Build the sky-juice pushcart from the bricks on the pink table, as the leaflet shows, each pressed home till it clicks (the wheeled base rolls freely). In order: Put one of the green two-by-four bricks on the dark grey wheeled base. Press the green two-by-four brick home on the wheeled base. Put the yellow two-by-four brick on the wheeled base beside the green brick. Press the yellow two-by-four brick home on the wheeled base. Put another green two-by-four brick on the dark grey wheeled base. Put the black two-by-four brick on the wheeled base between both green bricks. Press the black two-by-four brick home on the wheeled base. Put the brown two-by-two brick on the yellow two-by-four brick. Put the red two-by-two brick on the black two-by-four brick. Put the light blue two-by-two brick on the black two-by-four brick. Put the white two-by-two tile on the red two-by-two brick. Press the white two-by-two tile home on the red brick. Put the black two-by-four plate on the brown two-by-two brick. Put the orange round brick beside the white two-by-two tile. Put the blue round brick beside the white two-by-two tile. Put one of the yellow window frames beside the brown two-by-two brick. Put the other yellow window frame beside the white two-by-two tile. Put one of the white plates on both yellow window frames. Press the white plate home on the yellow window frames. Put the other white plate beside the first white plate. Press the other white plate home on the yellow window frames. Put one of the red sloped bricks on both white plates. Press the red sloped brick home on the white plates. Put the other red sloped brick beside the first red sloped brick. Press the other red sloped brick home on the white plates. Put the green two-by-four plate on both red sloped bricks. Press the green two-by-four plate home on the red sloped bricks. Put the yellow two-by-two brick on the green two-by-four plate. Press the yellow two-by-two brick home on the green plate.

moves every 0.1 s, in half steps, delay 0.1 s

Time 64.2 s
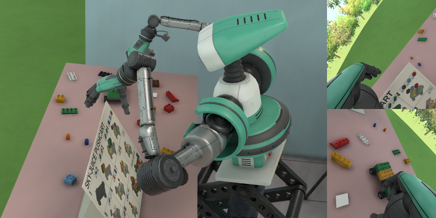C534 R497788739511599510426515434035t515512625i515581626m506543574r490540566l479539560e590740743 L475735588501600500593499463096t515512623i521394624m504394625r488393622l472396602e515731508

R529504517493462504500
R527506518494462503500
R527506518494462503500
R527508518494460503500e496498498
R527508518493460501500
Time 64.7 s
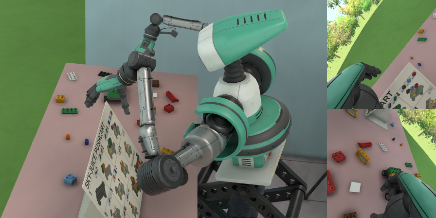C534 R504790743505600508452509413035t515512625i515581626m506543574r490540566l479539560e591742743 L475735588501600500593499463096t515512623i521394624m504394625r488393622l472396602e515731508

R527506518493462501500
R526508517494462500500
R527510518496462501500
R526514517494462500500
R525516515494464500500
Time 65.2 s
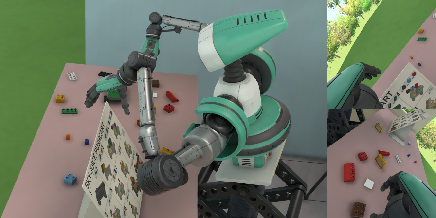C534 R511792747501600504484504401035t515512625i515581626m506543574r490540566l479539560e588743742 L475735588501600500593499463096t515512623i521394624m504394625r488393622l472396602e515730507

R519520512494470500500
R515522511497478500500
R508524506499486499500
R506520503
R503516500
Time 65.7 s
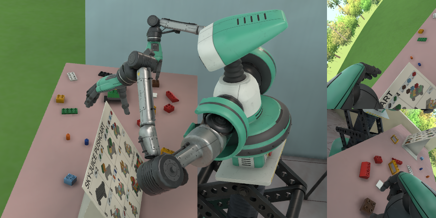C534 R515797750500600500508500400035t515512625i515581626m506543574r490540566l479539560e584745741 L475735588501600500593499463096t515512623i521394624m504394625r488393622l472396602e515730508

R500508500500500500500
R500504500
hold
hold
hold
